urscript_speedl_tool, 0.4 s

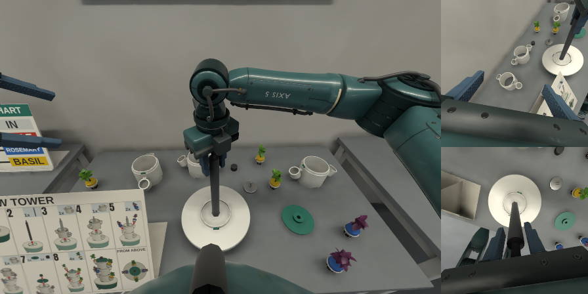R -17 317 291, 0 100 0, 80 0 60, 36. L -340 181 296, 46 67 59, 42 42 -80, 110. Base. Camera 625, 0 66 75, 100 0 0

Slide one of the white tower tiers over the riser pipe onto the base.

speedl(in_tool([0.000, 0.000, -0.038, 0.00, -0.01, -0.03]), a=5) # right
rq_move(171) # right
speedl(in_tool([0.000, 0.000, 0.000, 0.00, 0.00, 0.00]), a=5) # left
rq_move(0) # left
set_base([0.000, 0.000, 0.000])
